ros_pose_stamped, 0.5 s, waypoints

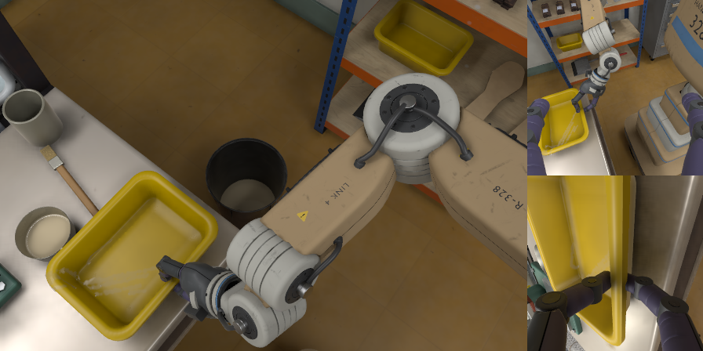R 467 -110 805, 64 16 -75, -77 6 -64, 0, tips 0 -8 145, 0 7 146. L 383 103 1162, -27 -80 -54, -94 33 -2, 126, tips 0 75 146, 0 -74 147. Camera 278 -80 1516, 24 -33 -91, -78 -62 1
right_pose: {position: {x: 0.4668, y: -0.1104, z: 0.8048}, orientation: {x: -0.662, y: 0.662, z: -0.181, w: 0.302}}
right_gripper: {position: 0.0000}
right_thumb: {thumb_x: 0.0000, thumb_y: -0.0082, thumb_z: 0.1450}
right_index: {index_x: 0.0000, index_y: 0.0074, index_z: 0.1457}
left_pose: {position: {x: 0.3833, y: 0.1035, z: 1.1625}, orientation: {x: 0.505, y: -0.717, z: 0.285, w: 0.388}}
left_gripper: {position: 0.1261}
left_thumb: {thumb_x: 0.0000, thumb_y: 0.0746, thumb_z: 0.1460}
left_index: {index_x: 0.0000, index_y: -0.0741, index_z: 0.1465}

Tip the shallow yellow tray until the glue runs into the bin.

right_pose: {position: {x: 0.4665, y: -0.1103, z: 0.8006}, orientation: {x: -0.662, y: 0.662, z: -0.181, w: 0.303}}
right_thumb: {thumb_x: 0.0000, thumb_y: 0.0136, thumb_z: 0.1327}
right_index: {index_x: 0.0000, index_y: -0.0220, index_z: 0.1292}
left_pose: {position: {x: 0.3833, y: 0.1035, z: 1.1625}, orientation: {x: 0.505, y: -0.717, z: 0.284, w: 0.388}}
